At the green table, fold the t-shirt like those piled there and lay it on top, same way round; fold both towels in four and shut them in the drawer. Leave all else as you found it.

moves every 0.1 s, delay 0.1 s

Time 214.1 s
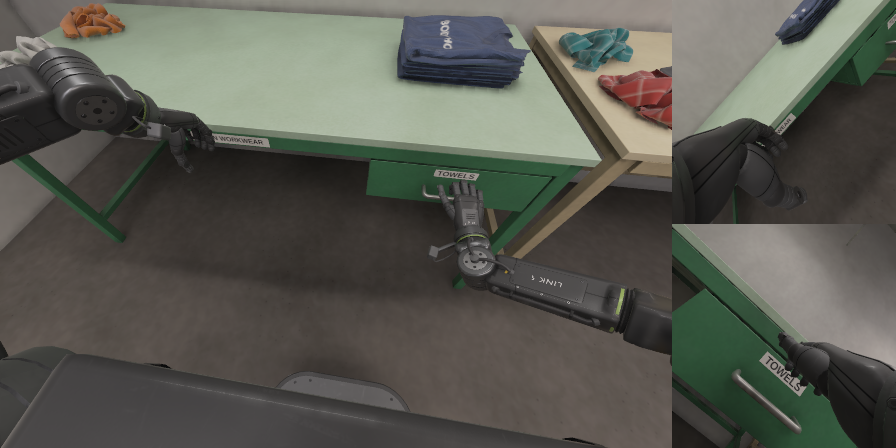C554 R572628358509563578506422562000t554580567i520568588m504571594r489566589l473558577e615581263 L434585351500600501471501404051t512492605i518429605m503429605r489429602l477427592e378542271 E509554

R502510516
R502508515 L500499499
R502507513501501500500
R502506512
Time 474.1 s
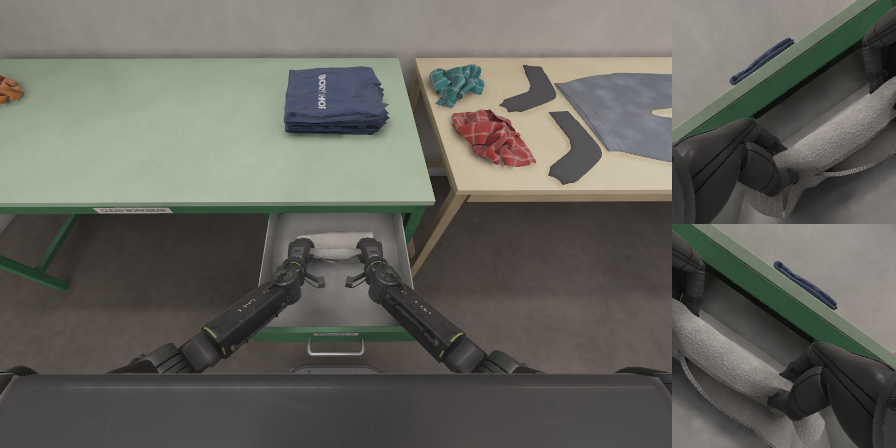C557 R518684344482591538499461592005t514525605i518544606m502543606r489540603l476540592e567623250 L481684343517591538501539408006t513473604i518454606m501455605r490460602l477460592e431622252 E500557

R500486488 L500486488
R500485488498500500500 L500486488498500500500m501513494
R500485488 L500485488i497526487
R500484488498500500500 L500484489498500500500
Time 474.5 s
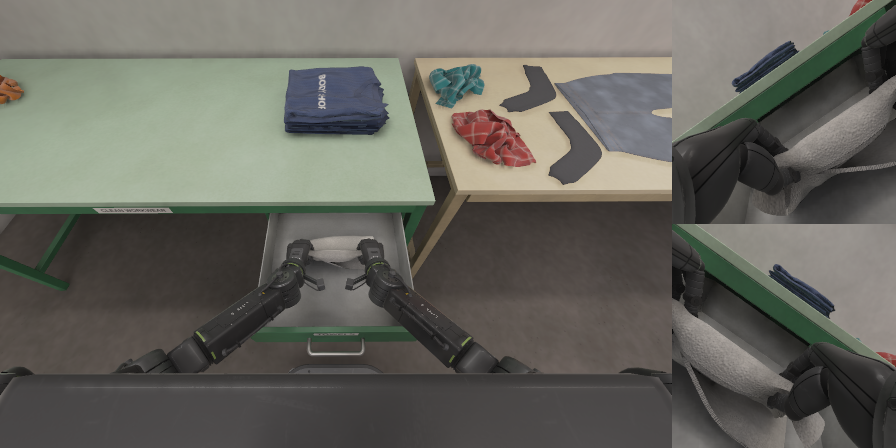C557 R518679340483591537499463593005t514525605i518544606m502543606r489540603l476540592e572623248 L481680340517592537501537407006t515473605i518454607m508455606r490460602l477460592e426621250 E500557

R500483489 L500483489
R500482490498500500500 L500482490498500500500
R500482490 L500482490
R500484491498499501500 L500484491
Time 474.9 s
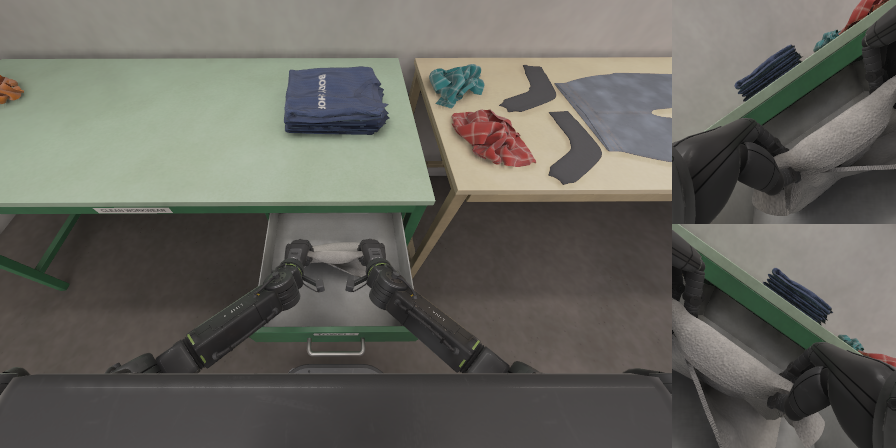C557 R518674337483592535499464593005t514525605i518544606m502543606r489540602l476540592e575622246 L481674336517592535501535406006t515473605i519454606m507455606r490460602l477460592e423620248 E500557

R500489494 L500489494499500500500
hold
Rt504542477
hold
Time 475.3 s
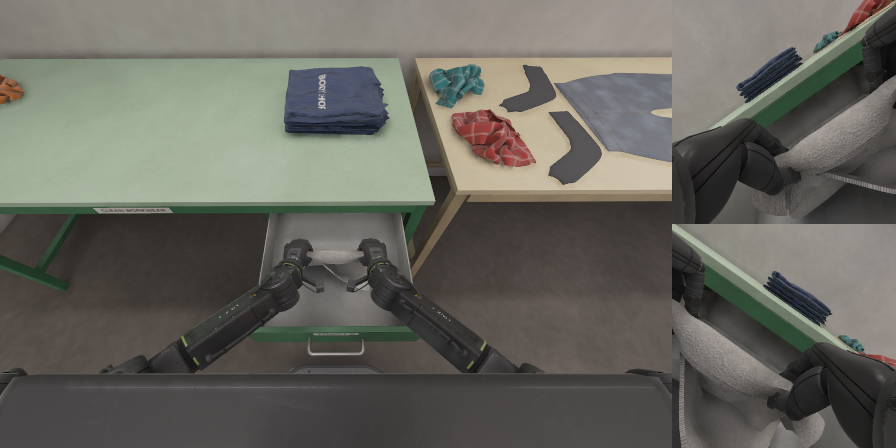C557 R518671335482592534499466594005t514525605i518544606m502543606r489539602l476540592e578621246 L481671335517593534501534406006t515473605i519455606m507455606r490460602l477460592e420619247 E500557

Ri497475487
hold
Rm503487493 L500499499
hold
R501500500
Rm503487493
hold
R501499499
Re502499503
Rm502486493
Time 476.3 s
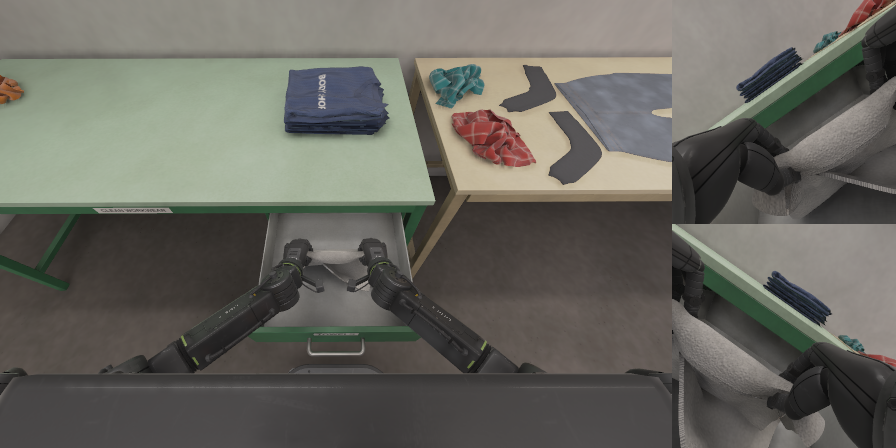C557 R519671335482592534499466594005t514525605i518544606m503542606r489540603l476540592e578621246 L481671335517593534501534406006t515473605i519455606m507455606r490460602l477460592e420619247 E500557

hold
R500500499
R500504499499500500500t504543476 L500504499499500500500
R500509498 L500509498
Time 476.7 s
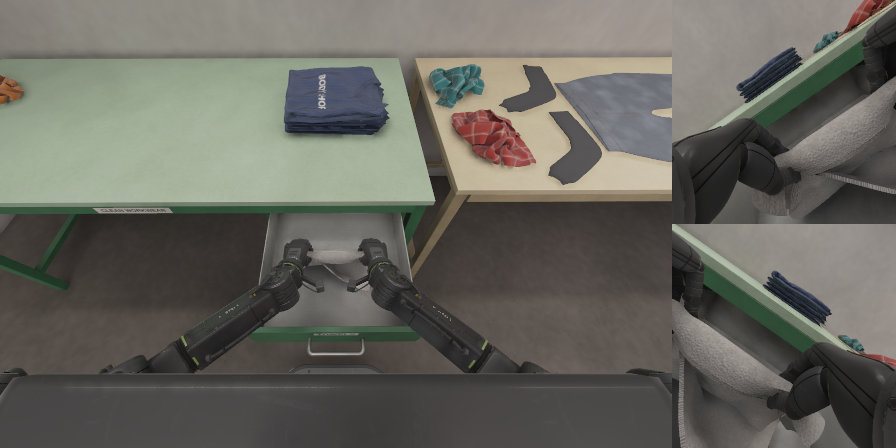C557 R519671335482592534499466594005t514525605i518544606m503542606r489540603l476540592e579621246 L481671335517593534501534406006t515473605i519455606m507455606r490460602l477460592e420619247 E500557

R500513497498500500500 L500514497498500500500
R500516495 L500516495
R500516494498500500500 L500516494498499500500
R500516492497500500500 L499516492497499500500
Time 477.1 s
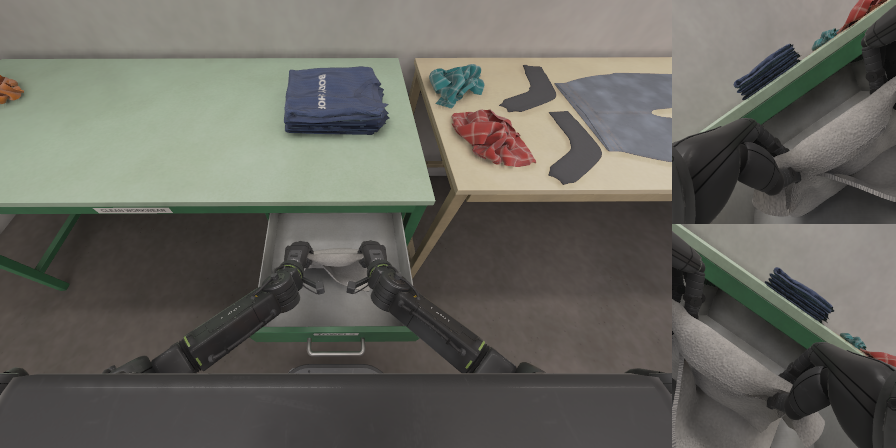C557 R519675335482593532499467594005t514525605i518544606m503542606r489540603l476540592e578621246 L481675334517593532501533406006t515474605i519455606m507455606r490460602l477460592e422620247 E500557

R500515490496501500500 L500515490497500500500
R500515488495500500500 L500515488496500500500
R500514486495500500500 L500514486495500500500
R501514483495500500500 L500514483494500500500
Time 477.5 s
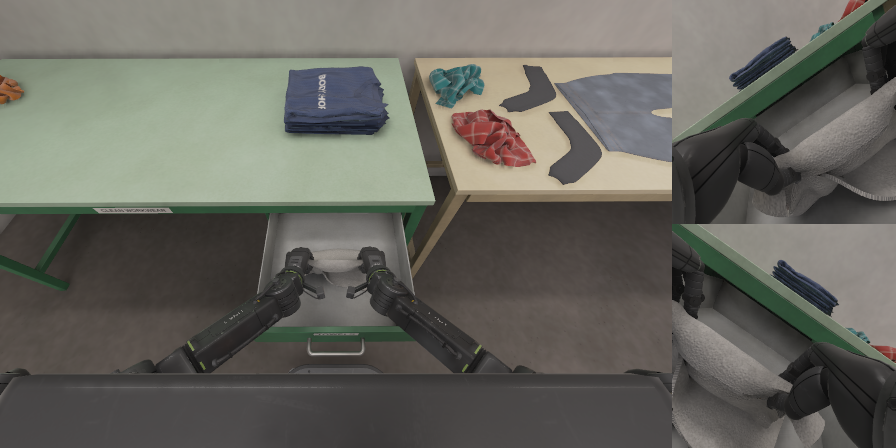C557 R519680332482594529499470595005t514525605i518544606m503542606r489540603l476540592e576622245 L481680331517594530501530405006t515474605i519455606m507455606r490460602l477460592e423621246 E500557

R501514482495500500500 L500513482494500500500
R501513482494500500500e503499496 L500513482494500500500
R500513483494500500500e503499498 L500513483495500500500
R500512484494500500500e503499499 L500513484495500500500
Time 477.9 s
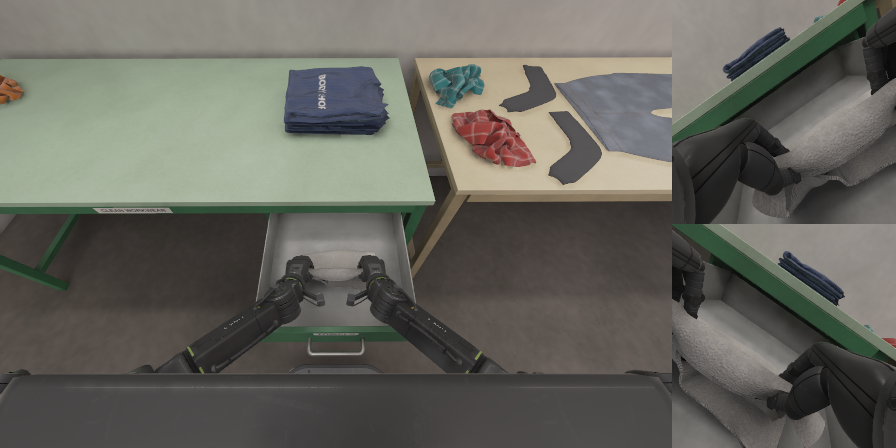C557 R519684327482595524499475597005t514525605i518543606m503542606r489540603l476540592e576622243 L481684326517596524501524403006t515474605i519455606m507455606r490460602l477460592e423621244 E500557

R500512485494500500500e502500499 L500512485494500500500
R500511486494500500500e501500499 L500511486494500500500
R500511487495500500500e501500499 L499511488494500500500
R500510489495500500500 L499510489495500500500
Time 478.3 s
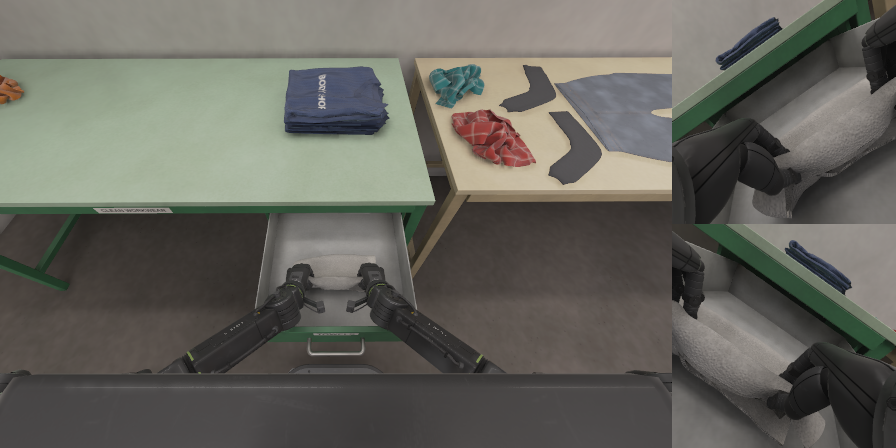C557 R519688322482597518499481598005t514525605i518543606m503542606r489540603l476540592e577622242 L481688321517597519501519402007t515474605i519455606m507456605r490461602l477460592e423621243 E500557

R500508491496500500500 L500508492496500500500
L500505494
hold
hold
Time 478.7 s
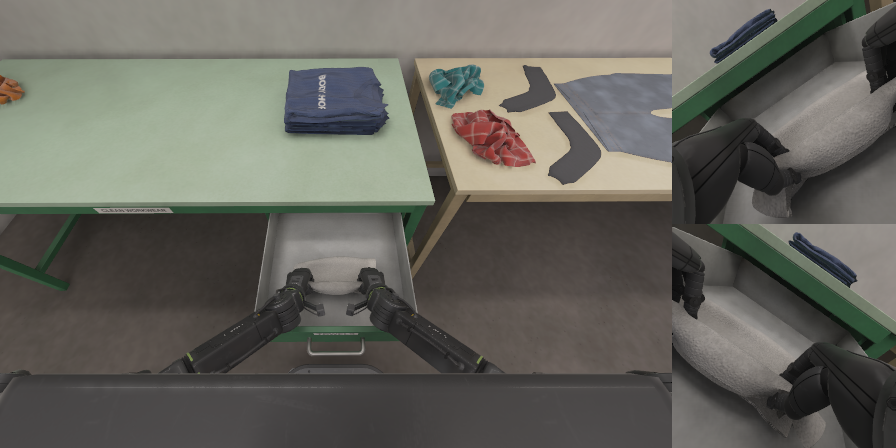C557 R519690320482597514499485599005t514525605i518544606m503542606r489540603l476540592e577622242 L481690319517597515501515401007t515474605i519455606m507455605r490461602l477460592e423621243 E500557

hold
R501502497 L499502497
R501500496t503535484i498483492m501493495r499503500l499504500 L500500496t502467484i498517492m497508495r500499499l499496501
R500499495t500515495i500502499m500506498r499512501l498513501 L500499495t499487495i499499499m497497499r499491500l498486501
R500498495t498497499i500513499m501515499r500521501l499519501 L500498495t498504499i500488499m497487500r499480502l499482500
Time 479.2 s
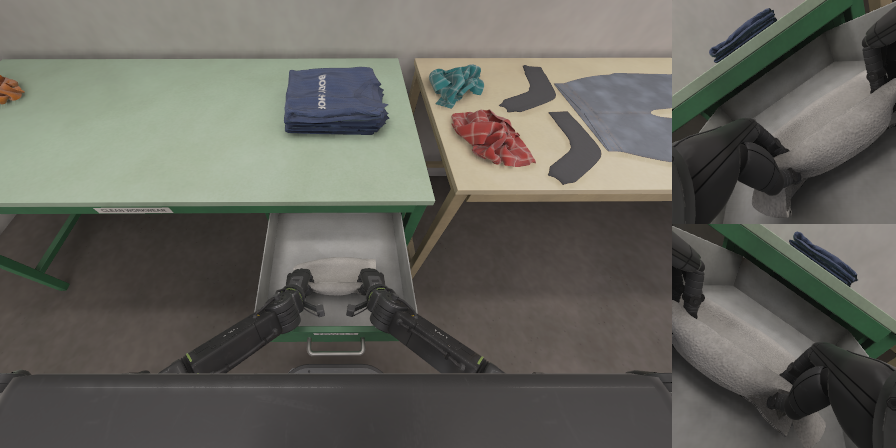C557 R519690319482597514499486599006t514525605i518544606m503542606r489540603l476541592e578622242 L481690318517598514501514401007t515474605i518455606m507455605r490460602l477459592e422621242 E500557

R500497496t498493499i500515499r500514500l501517500 L499497496t498508500i501486500m498487500r500485500l501484499e496498500
R500497497t498491500i499512498m501513499r501507499 L499497496t497509500i500489498m498488500r501490499e496498501
R500496498t499493500m500507500r501503499l502504499 L500496497t498507500m499494500r500495499l501495499
Rt500498500i500501500m500503500l501502499 Lt499502500i500499499m500499500
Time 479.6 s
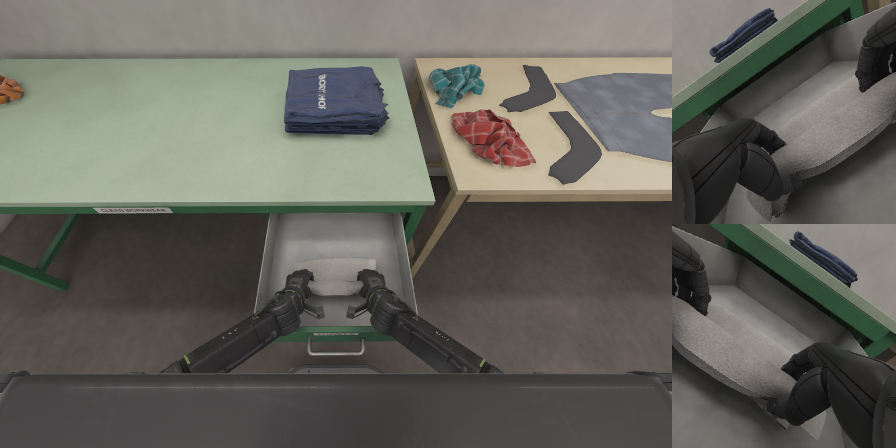C557 R519690317483598513499486599026t513520604i518559605m504558605r489557603l476560593e578621241 L481690317517598514501514401027t513480604i518440606m503441605r490443602l477441592e421620242 E500557

R500497498t500501500m500499500 L501497499t500499500i500501500
R500497498 L500497499
Ri500499500m500499500
Li500501500
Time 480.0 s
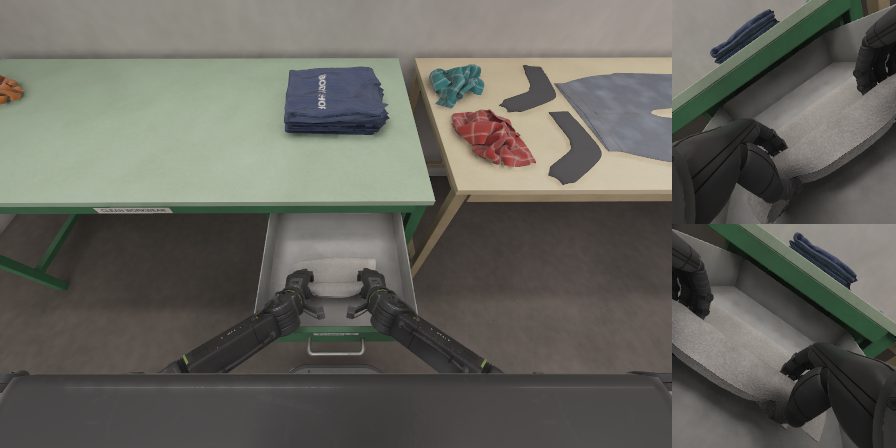C557 R519689317482598513499486599029t513518604i518560605m503560605r490560602l477562592e579621241 L481689317517598514501514401030t512482604i518440605m503440605r489440602l477438591e421620242 E500557

hold
hold
R500500497t500494500i500506500m500506500r500507500l500506500 L500500497t500506500i500494500m500494500r500494500l500494500
R500500495t500488500i500512500m500512500r500511500l500512500 L500500495t500512500i500488500m500489500r500488500l500488500
R500500493t500484500i500515500m500516500r500516500l500515499 L500500493t500516500i500484500m500484500r500484500l500485499
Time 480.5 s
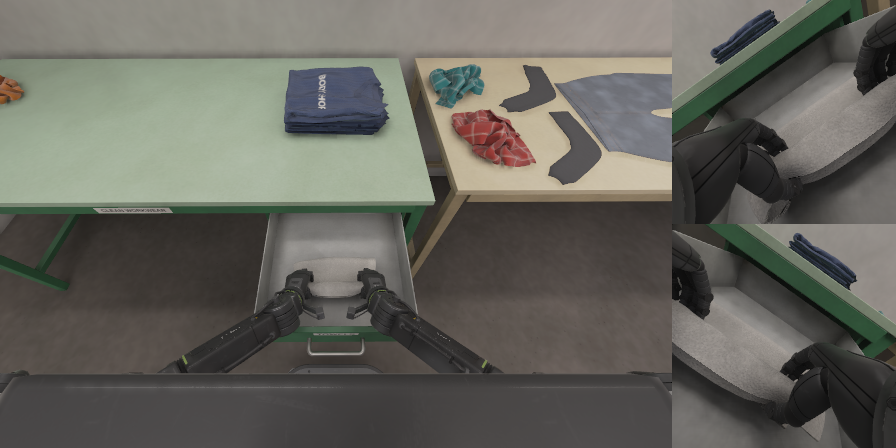C557 R519689317483598513499486599034t513516604i518563605m503563605r490563603l477565592e579621240 L481689316517598514501514401034t512484604i518437605m503437605r489437602l477435592e421620242 E500557

R500500493i500511500 L500500492
R500500493 L500500493
R500500494 L500500494m500498500
R500500494 L500500495l500499500
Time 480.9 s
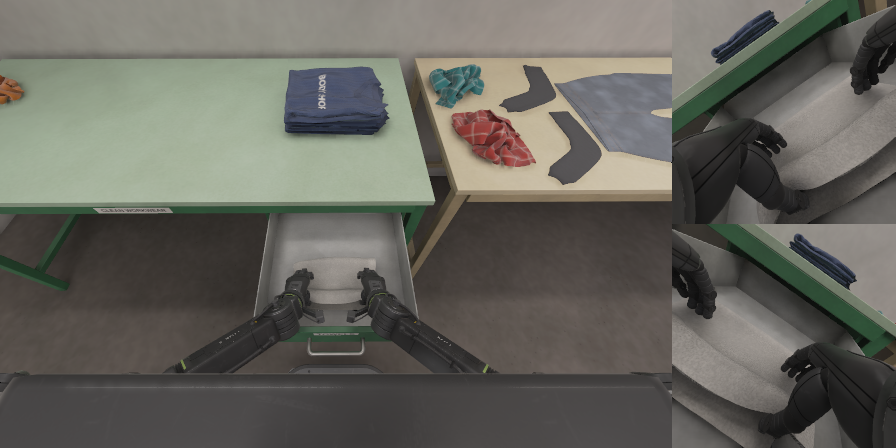C557 R519689315483598513499486599061t513502604i518576605m503577605r490577603l477578591e579621239 L481689314517598514501514401062t512498604i518424605m503423605r489423602l477422591e420620240 E500557

R500500495 L500500495
R500500496 L500501495
R500500497
R500500497 L500500497
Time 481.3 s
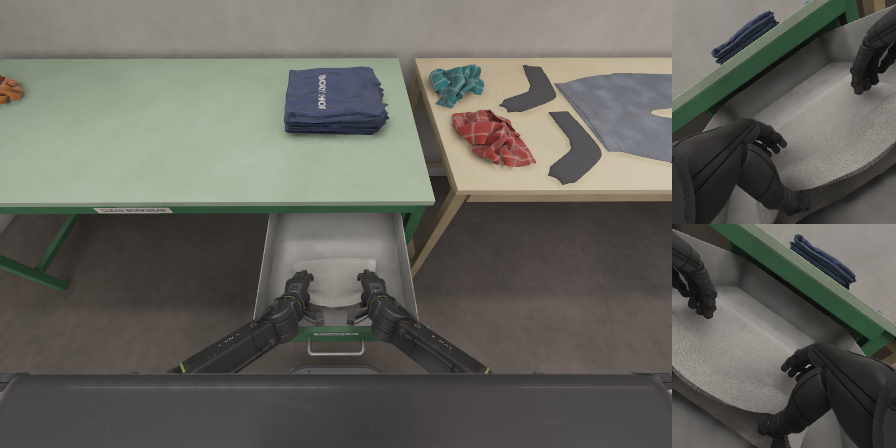C557 R519689313483598513499486599062t513502604i518576605m503577605r490577603l477578591e579621238 L481689313517598514501514401063t512498604i518424605m503423605r489423602l477421590e420620239 E500557

hold
R500500498 L500499498
hold
hold
L500500499
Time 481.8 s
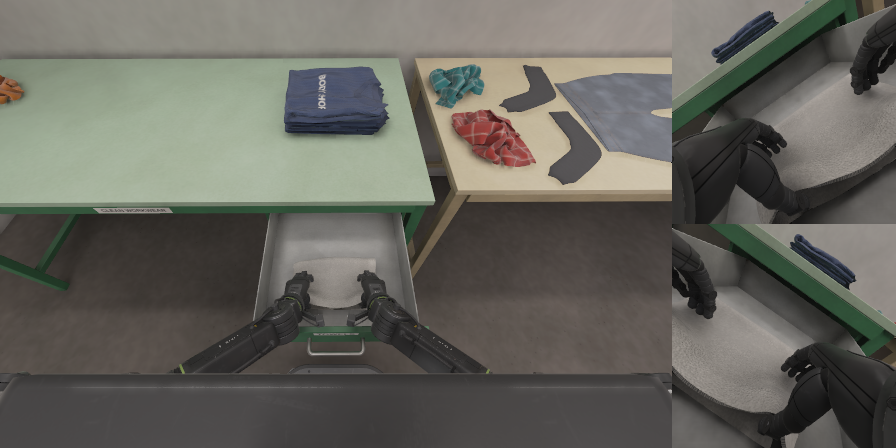C557 R519689313483598513499486599062t513502604i518576605m503577605r490577603l477578591e579621237 L481689312517598514501514401063t512498604i518424605m503423605r489423602l477422590e420620238 E500557

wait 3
L500498499t500496500i500504500m500503500r500503500l500502501
L500497499t500494500i500506500m500505500r500506500l500505501
L500497499i500506500
L500497498t500495500i500506500m500505500r500505500l500506500
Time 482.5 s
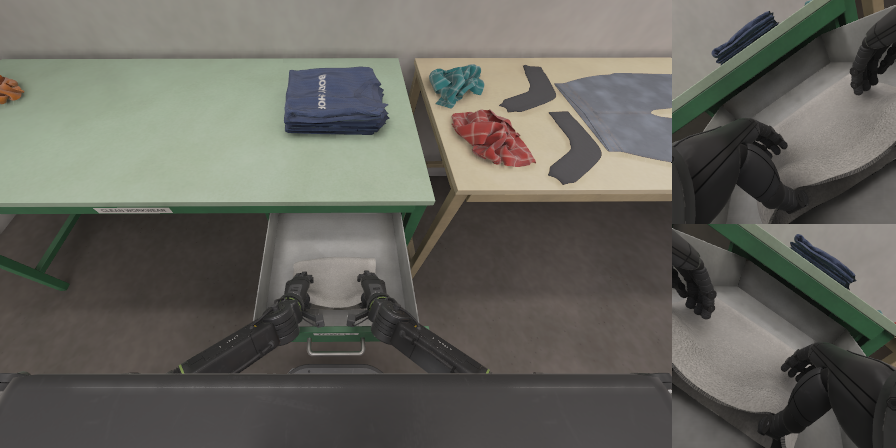C557 R519689313483598513499486599062t513502604i518576605m503577605r490577603l477578591e579621237 L481689312517598514501514401055t512494604i518428605m503427605r489427602l477425592e420620238 E500557

L500496498t500495500i500505500m500505500r500505500l500505500
L500496498t500495500i500505500m500505500r500505500l500505500
L500497498t500495500i500505500m500505500r500505500l500506500
L500497498t500496500i500505500m500505500r500505500l500506500
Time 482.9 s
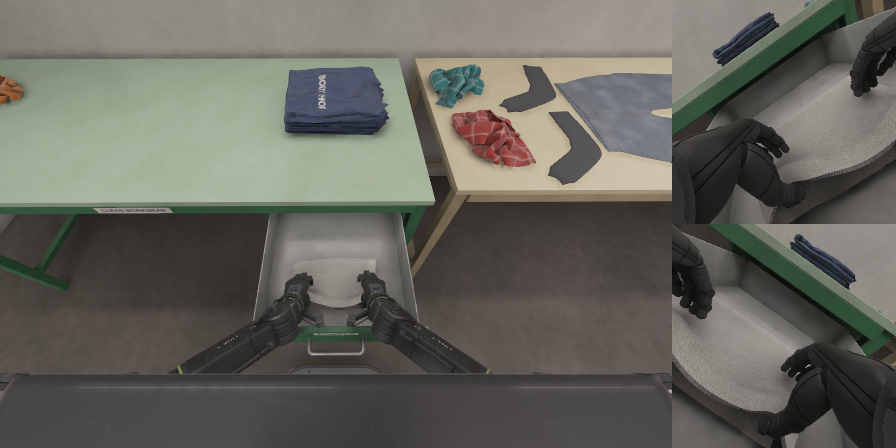C557 R519689313483598513499486599062t513502604i518576605m503577605r490577603l477578591e579621237 L481688312517598514501514401043t512489604i518434605m503432606r489433602l477432592e420620238 E500557

L500498498t500496500i500505500m500505500r500505500l500505500
L500498497t500496500i500505500m500505500r500505500l500505500
L500499496t500496500i500504500m500506500r500505500l500505500
L500499496t500496500i500504500m500506500r500505500l500505500
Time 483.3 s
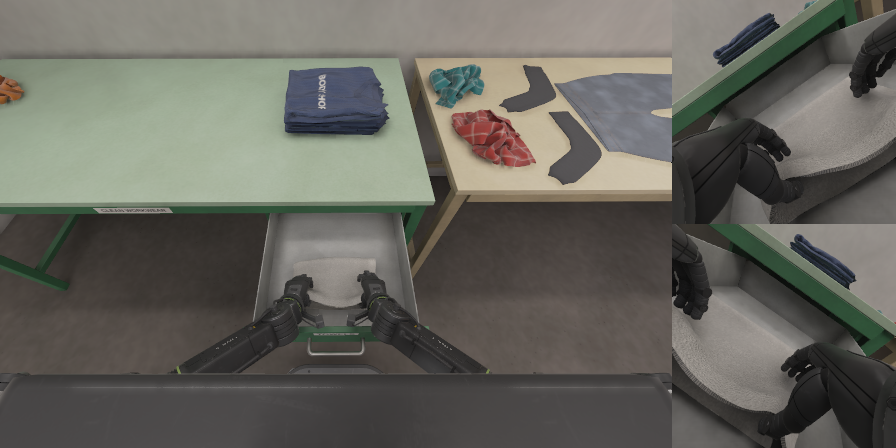C557 R519689313483598513499486599062t513502604i518576605m503577605r490577603l477578591e579621237 L481687311517598514501514401032t512484604i518440605m503438606r489439602l477439592e419620238 E500557

L500499496t500496500i500504500m500506500r500505500l500505500
L500499495t500496500i500504500m500506500r500505500l500505500
L500499495t500496500i500505500m500506500r500505500l500505500
L500499495t500495500i500505500m500506500r500505500l500505500
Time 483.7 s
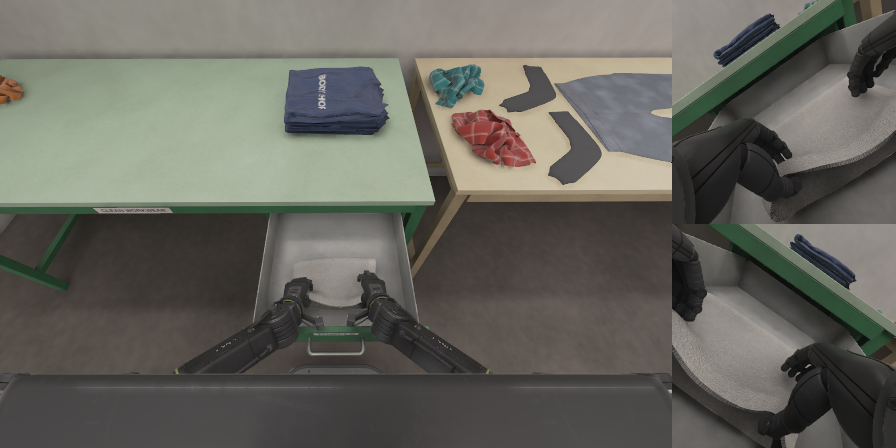C557 R519689313483598513499486599062t513502604i518576605m503577605r490577603l477578591e579621237 L481687310517598514501514401022t513480604i518445605m503446606r489445602l477445592e419620237 E500557

L500499495t500495500i500505500m500506500r500505500l500505500
L500499495t500495500i500505500m500506500r500505500l500505500
L500499495t500495500i500505500m500506499r500505500l500505500
L500499496t500495500i500505500m500506499r500505500l500505500
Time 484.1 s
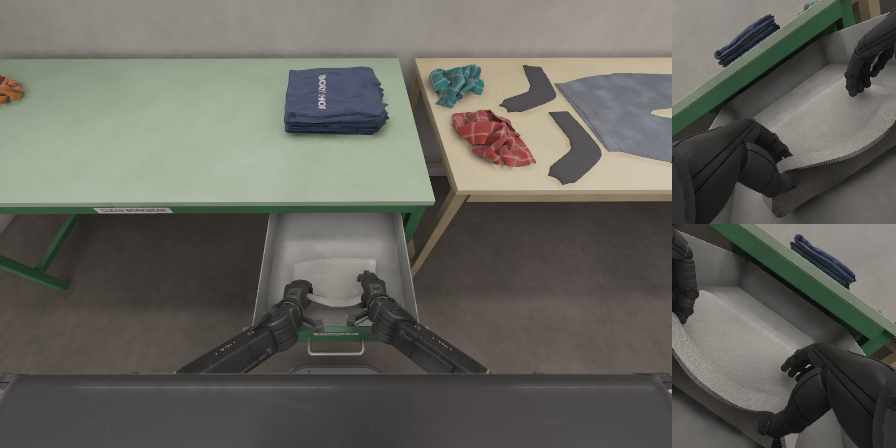C557 R519689313483598513499486599062t513502604i518576605m503577605r490577603l477578591e579621237 L481687309517598514501514401011t513475605i518451606m503453606r489451602l477451592e419620236 E500557

L500499496t500494500i500506500m500506500r500505500l500505500
L500498496t500493500i500506500m500505500r500505500l500505500
Lt500492499i500508498m500506499r500505500l500505500
L500498498t501493498i500505498m500502499r500505500l500504500
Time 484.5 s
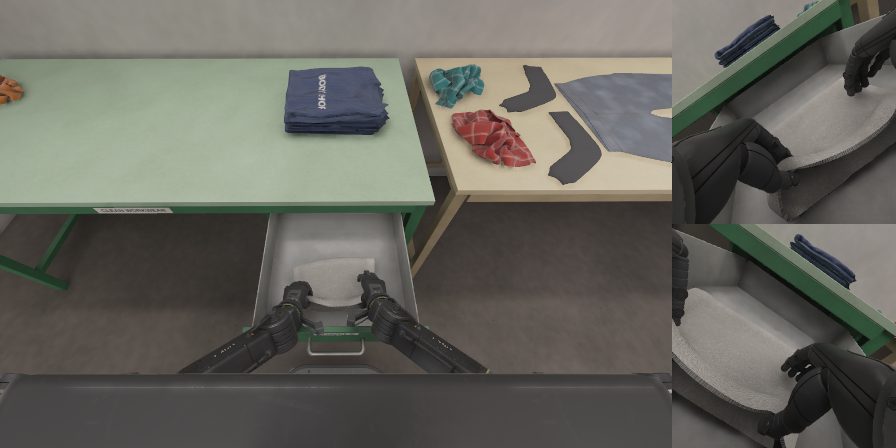C557 R519689313483598513499486599062t513502604i518576605m503577605r490577603l477578591e579621237 L481687308517598514501514401006t512475606i518454607m503459606r489457602l477457592e418619235 E500557

L500497499500500498500t503477492i499512495m501507497
L499496500500500497500t505463483i498516492m501510494
L499494501500500496500t507455475i497521489m501513493
L498493502500501496500
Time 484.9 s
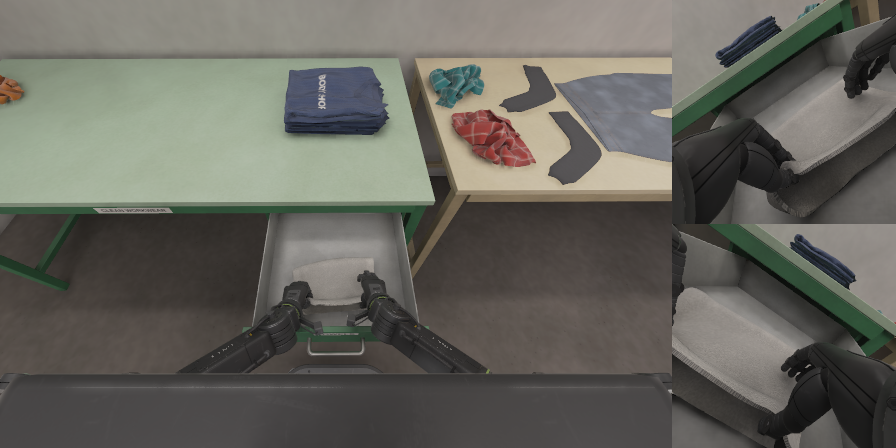C557 R519689313483598513499486599062t513502604i518576605m503577605r490577603l477578591e579621237 L481686308519597514501514401000t513472605i518459605m505460606r489461602l477460592e418619234 E500557

L498491503500501496500t506458475i497521488
L498490504500501496500
Li497522488
hold
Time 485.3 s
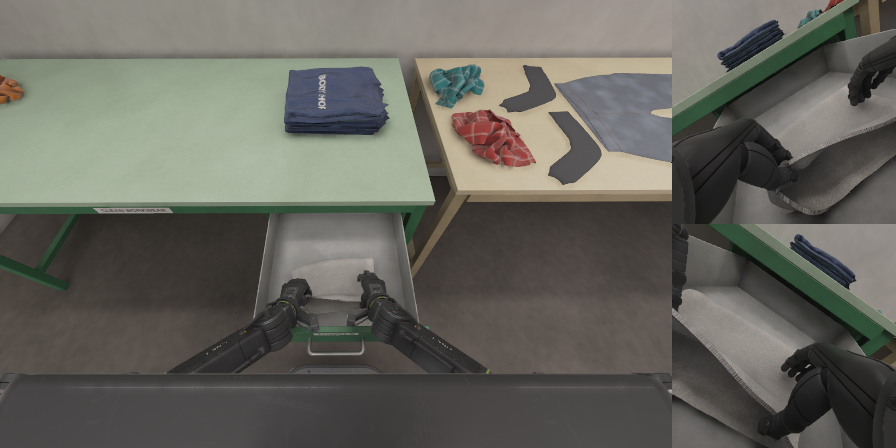C557 R519689313483598513499486599062t513502604i518576605m503577605r490577603l477578591e579621237 L481683309523596513501514401000t513470605i518458605m504460606r489461602l477460592e416618235 E500557

hold
hold
L500499500
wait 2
L501503498501500501500t505463479i497519490m501509494r500498501l499498501
L501507497501500502500t502484493i499500499m499493500r499489502l496489503
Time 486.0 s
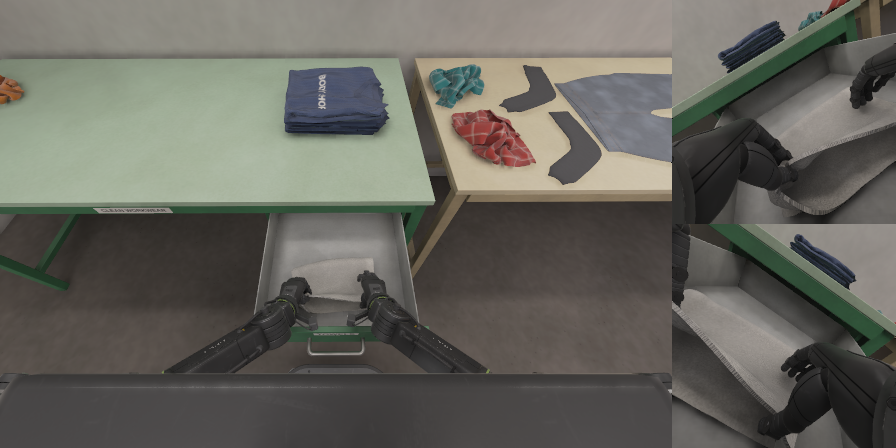C557 R519689313483598513499486599062t513502604i518576605m503577605r490577603l477578591e579621237 L480683309524596513501513401000t513470605i518458605m504460606r489461602l477460592e415618235 E500557

L502510496500499503500t500515500i500476501m500475501r499469502l498473502e507503500
L502511496500499504500t500529500i500466500m500465501r500465500l500470499e507503501
L502510497500499504500t500535499i499470498m501473499r501478498l502477497
L502508497500499504500t500520499i499484498m501485498r502492498
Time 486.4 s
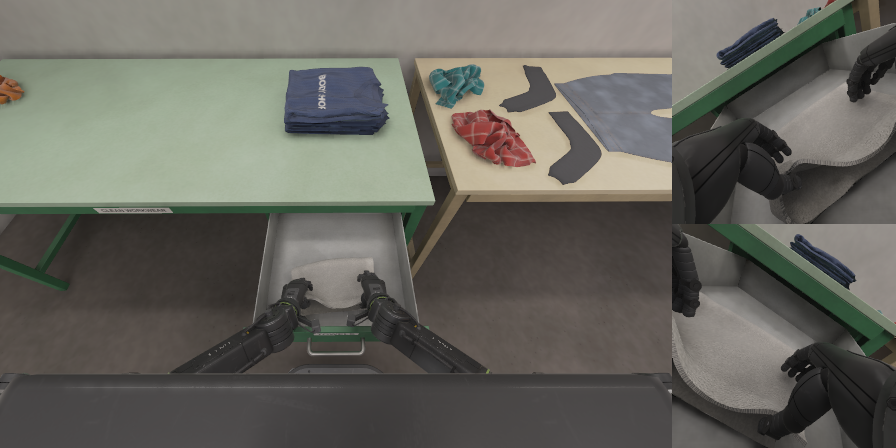C557 R519689313483598513499486599062t513502604i518576605m503577605r490577603l477578591e579621237 L481686308521597514501514401041t513486606i518432607m502433607r488430604l475433594e417619235 E500557

L501505498t500506499m501494499r501495498l502493498
L501504499500500502500l501493498
hold
L500502500i500501500
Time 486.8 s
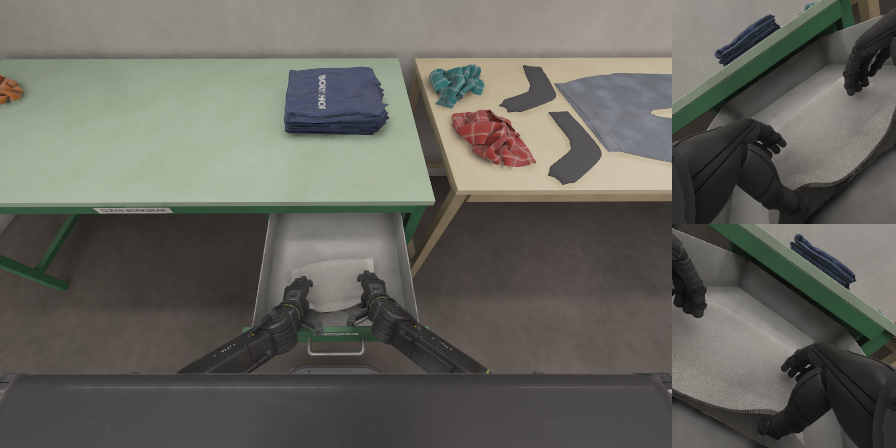C557 R519689313483598513499486599062t513502604i518576605m503577605r490577603l477578591e579621237 L481688308517597514501514401063t513498604i517423605m503424605r489424602l477424591e418619235 E500557

L500501500
L500501501
L500501501
L500501502
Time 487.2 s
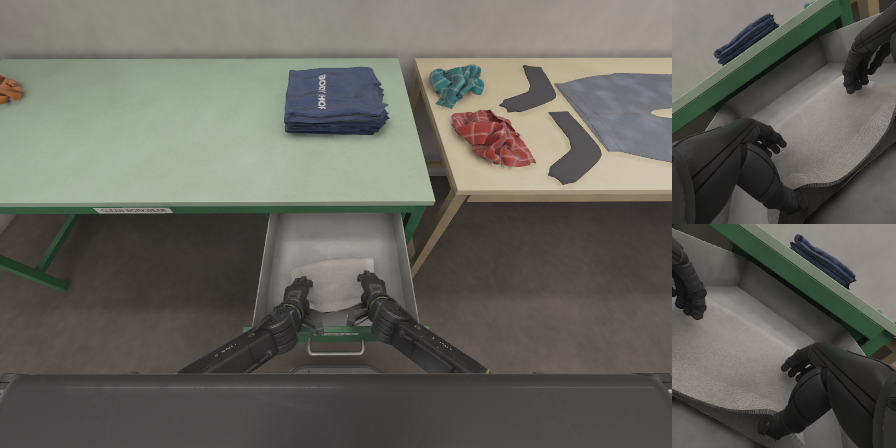C557 R519689313483598513499486599062t513502604i518576605m503577605r490577603l477578591e579621237 L481688308517598514501514401062t513498604i517424605m503424605r489423602l477423591e419620235 E500557

L500501502
L500501502
L500501502
L500500503
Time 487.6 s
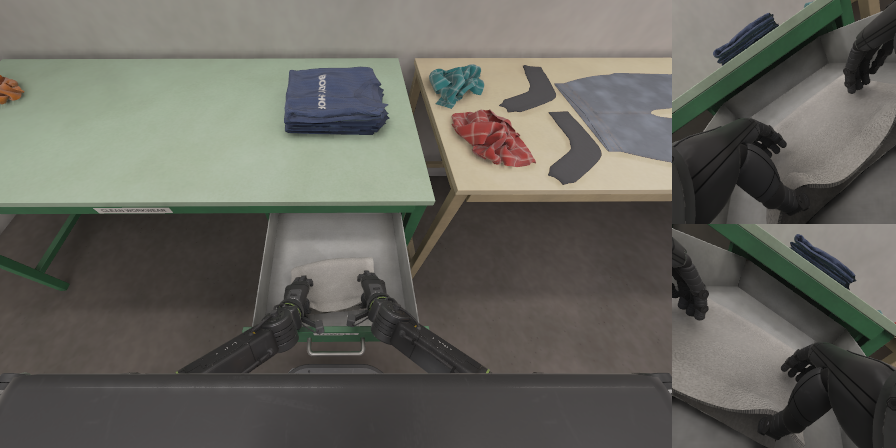C557 R519689313483598513499486599062t513502604i518576605m503577605r490577603l477578591e579621237 L481689309517598514501514401062t513498604i517424605m503424605r489423602l477423591e419620236 E500557

L500500504
L500500504
L500500504
L500500505
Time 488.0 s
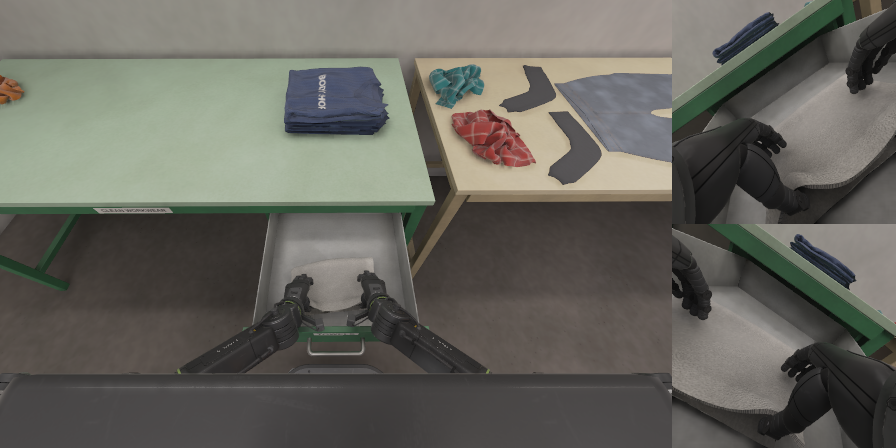C557 R519689313483598513499486599062t513502604i518576605m503577605r490577603l477578591e579621237 L481689310517598514501514401062t513498604i517424605m503424605r489423602l477423591e420620237 E500557

L500500506
L500500506
hold
hold
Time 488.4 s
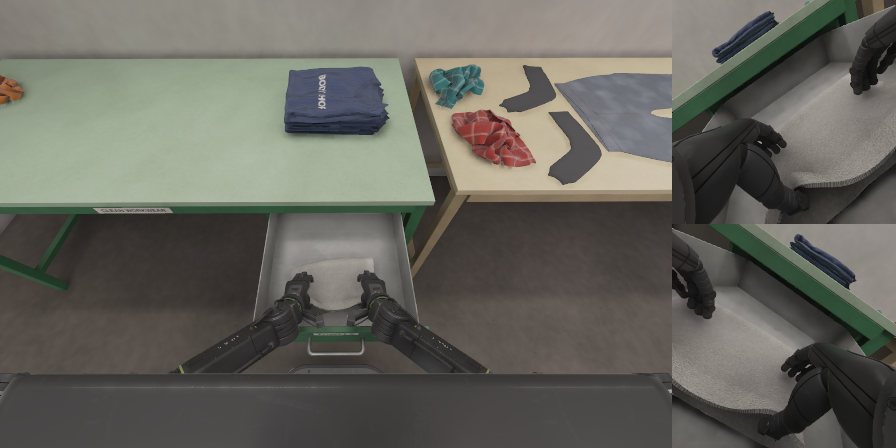C557 R519689313483598513499486599062t513502604i518576605m503577605r490577603l477578591e579621237 L481689312517598514501514401062t513498604i517424605m503424605r489423602l477423591e420620238 E500557

hold
L500499500
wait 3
R500502500i500501500r500501500l500501500 L500502500i500499500m500499500
R501504500499500500500t500494500i500507500m500506500r500507500l500505498 L500504500499500500500t500506500i500494500m500494500r500494500l499494497
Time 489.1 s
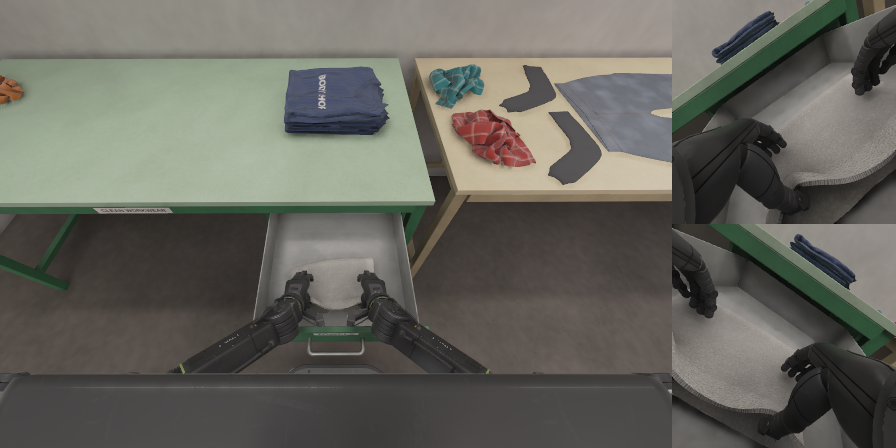C557 R519689313483598513499486599062t513502604i518576605m503577605r490577603l477578591e579621237 L481689313517598514501514401062t513498604i517424605m503424605r489423602l477423591e420620239 E500557

R501505502t500489499i500509500m500512500r500512500l500507497 L500505501t500511499i500491500m500488500r500488500l500493497
R500504503t500490499i500508500l500507497 L500505501t500510499
R500504505i500505499l500505497 L500504504t500506499i500495500r500494500l500494497
R500503508i500503499 L500503507i500497500l499495498
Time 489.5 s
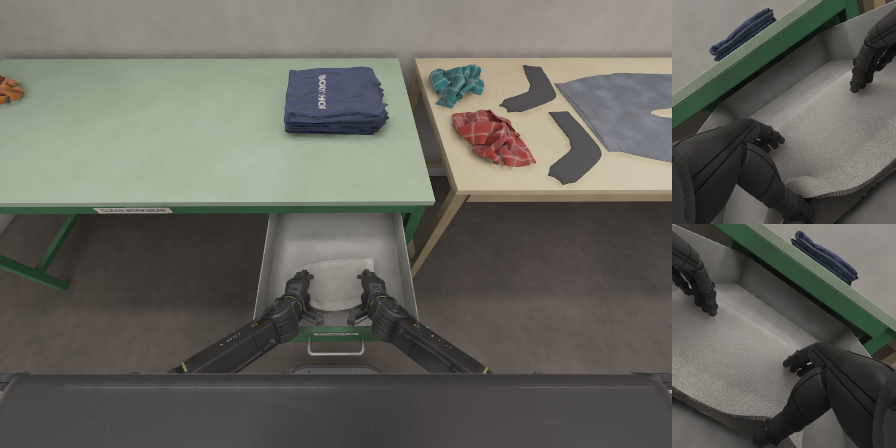C557 R519691314482598512499487599080t512491604i518586605m503588605r490588603l477585588e579621238 L481691313517598513501513401081t512508604i517415605m503412606r489412602l477417588e421620239 E500557

R500502512501500500500 L500502512
R500501517 L500501516501500500500i500499500
R500501520502500500500 L499501520502500500500
R500501522 L500501522
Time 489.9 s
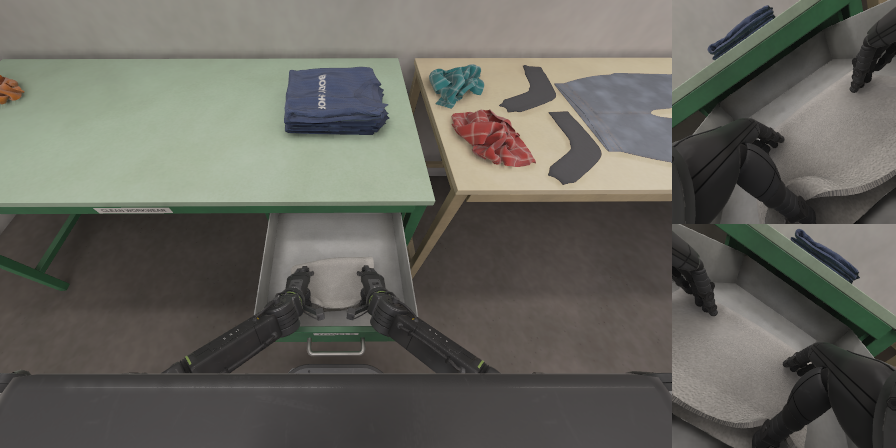C557 R519692318482598513499487599080t512490603i518586605m503588605r490589603l477584588e577622240 L481692317517598513501513401081t512510603i517413605m503412605r489411602l477414587e422621242 E500557

R500500523502500500500 L500501524502500500500
R500500523 L500500523
R500500522502500500500 L500500522502500500500
R500500521e495499517 L500500520e505499517
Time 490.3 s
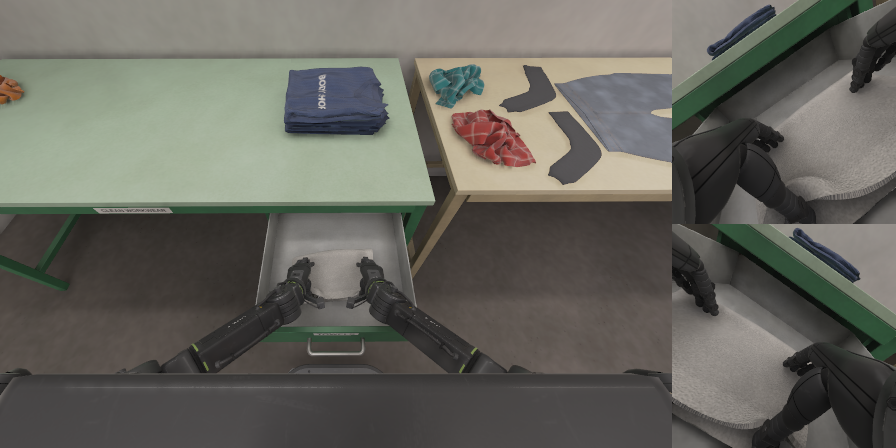C557 R519692325482597515499485599080t513490603i518586605m503588605r490589603l477585588e575622245 L481692325517597515501515401081t512510603i517412604m503412605r489411602l477414587e424621246 E500557

R500500520e495499517 L500500520
R500500519501500500500e495499517 L500500519501500500500
R500500519e494499516 L500500519501500500500
R500500518502500500500e494499514 L500500518
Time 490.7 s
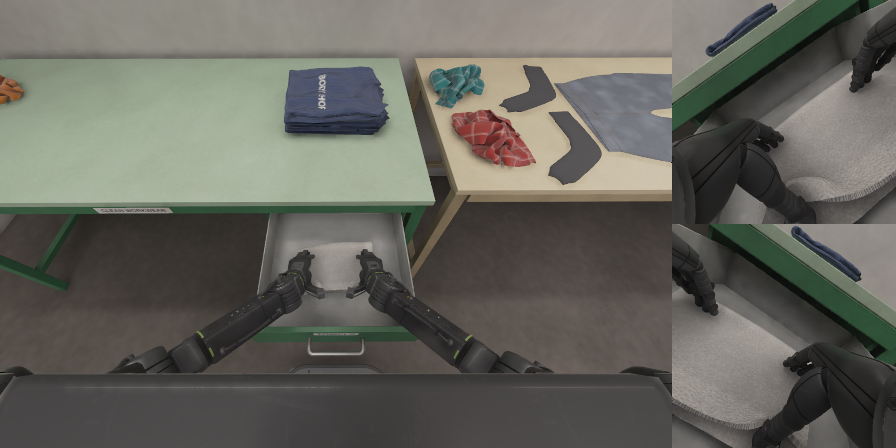C557 R519692331482597516499484599080t513490603i518586605m503588605r490589603l477585587e573622250 L481692331517597516501516401081t513510603i517412604m503412605r489411602l477414587e426621251 E500557

R500500513 L499500513
L499500507501500500500
L500500503t500499500
hold
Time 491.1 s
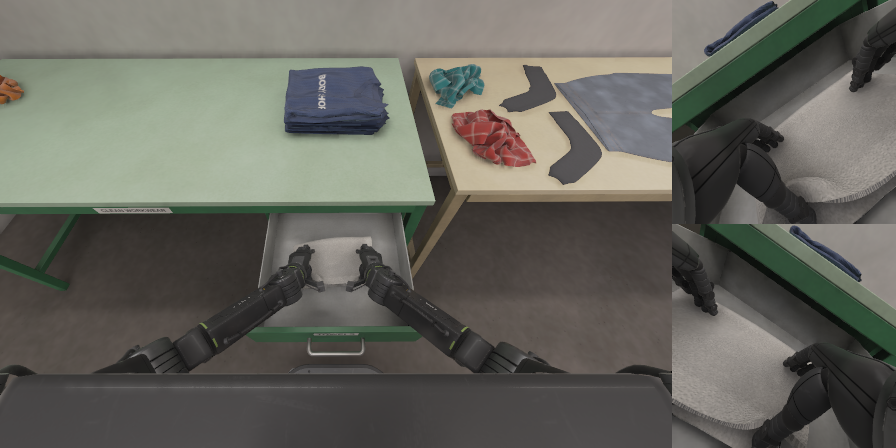C557 R519692336482597517499483598080t513490603i518586605m503588605r490589603l477585587e572621254 L481692335517597516501517401081t513510603i517412604m503412605r489411602l477414587e427620255 E500557

Lt500498500
Lt500497500
Lt500496500
hold
Lt500498501
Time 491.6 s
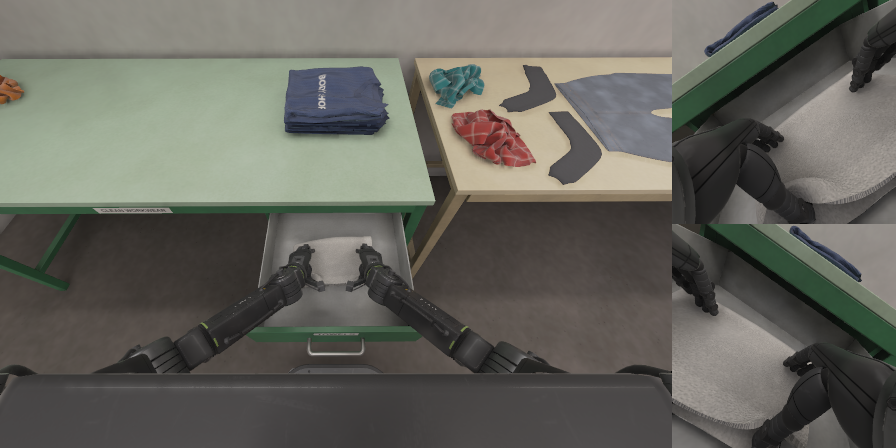C557 R519692336482597517499482598080t513490603i518587605m503588605r490589603l477586587e572621254 L481692335517597517501517401081t513507603i517412604m503412605r489411602l477414587e427620255 E500557

Rt500501499 Lt500498501
hold
Lt500499500
Rt500501500
Rt501502501
Rt501504501
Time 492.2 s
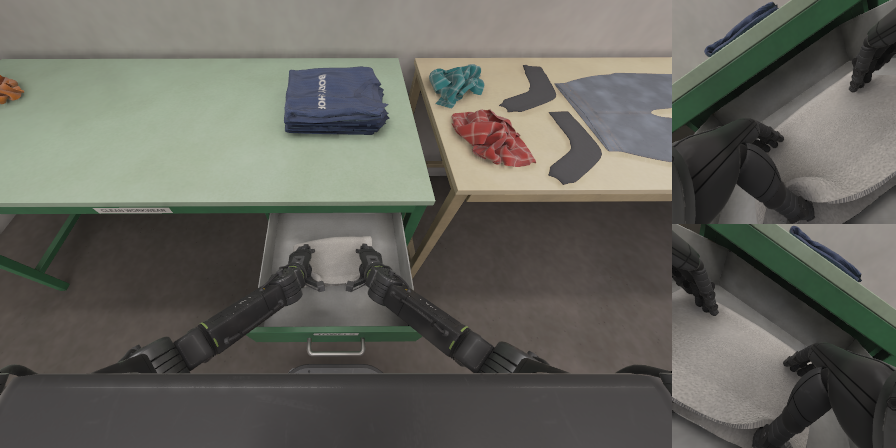C557 R519692336482597517499482598080t513491602i518587605m503589605r490589603l477586587e572621254 L481692335517597517501517401081t513506603i517412604m503412605r489411602l477414587e428620255 E500557

Rt501503501
hold
Rt500501500
hold
hold
hold
hold
Rt499500500
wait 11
R499496497502500500500t500504501i500498500m500497500r500497500l500499500 L500497497502500500500t500497501i500503501m500503500r500503500l500501501
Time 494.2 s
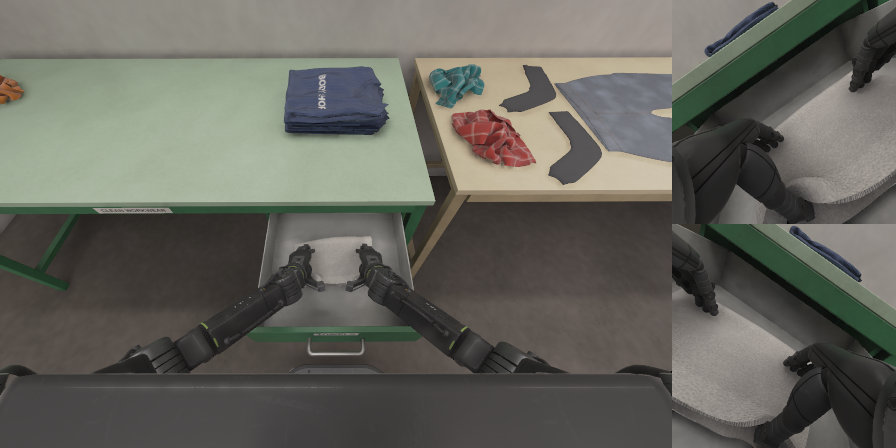C557 R519692336482597517499482598080t513494603i518587605m503589605r490589603l477586587e572621254 L481692335517597517501517401081t513506603i517412604m503412605r489411602l477414587e428620255 E500557

R497494495504500500500 L500494495504500500500
R496491492505500500500t500503501 L500491492506500500500t500497501
R496490490506500500500t500498501l499502499 L500490490507500500500
R497491489506500500500t500496500 L500491489507500500500t500501501
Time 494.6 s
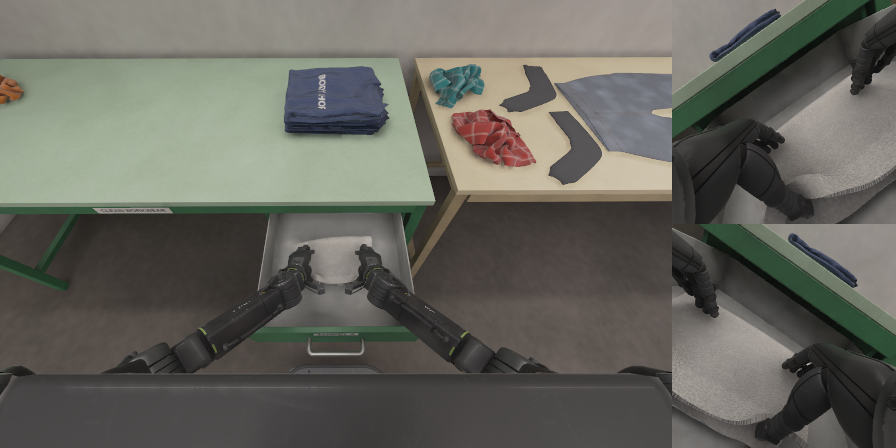C557 R518691334482596521499479598074t513497604i518582606m503586605r490586603l478583589e572622251 L481691334517596521501521402077t513504604i517414605m503414605r489414602l477415587e427621252 E500557

R498491488507500500500 L500492488507500500500t499503500
R499492487506500500500i500504499 L500492487506500500500
R499493486506500500500 L500493485505500500500
R500493484505500500500 L500493484505500500500t500501500
